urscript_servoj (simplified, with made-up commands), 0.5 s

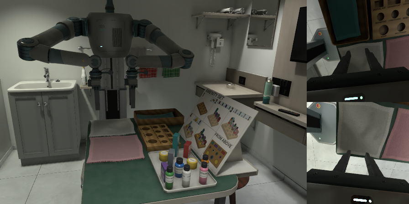R joints 71 30 -99 118 67 -81 -2, 468 -96 131, 0 1 -100, 100 3 0, 53. L joints 61 32 -86 119 -117 92 -3, 463 106 132, 0 1 -100, 100 3 0, 52. Torso joints 885. Base. Camera 1737 -34 525, -94 20 -28, 20 98 2
right: servoj([1.2436, 0.5320, -1.7240, 2.0540, 1.1621, -1.4194, -0.0269])
right: rq_move(150)
left: servoj([1.0694, 0.5578, -1.5081, 2.0750, -2.0455, 1.5988, -0.0452])
left: rq_move(151)
set_torso([0.885])
set_base([0.000, 0.000, 0.0000])

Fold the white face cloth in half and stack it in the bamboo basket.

right: servoj([1.2490, 0.5838, -1.7229, 2.0540, 1.1728, -1.4098, -0.0702])
left: servoj([1.0733, 0.4992, -1.5064, 2.0373, -2.0485, 1.6078, -0.0300])
set_base([0.000, 0.000, 0.0003])
